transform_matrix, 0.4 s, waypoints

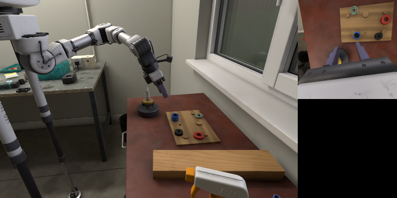R 762 -82 136, 41 5 -91, 12 -99 0, 51. Base. Camera 616 -787 450, 10 90 -43, 99 -13 -3
matrix: 0.905 0.121 0.408 0.762 0.112 -0.993 0.047 -0.082 0.411 0.003 -0.912 0.136; gripper: 0.051
base: 0.000 0.000 0.000

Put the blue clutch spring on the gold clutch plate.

matrix: 0.886 0.232 0.400 0.806 0.214 -0.973 0.091 -0.123 0.410 0.005 -0.912 0.061
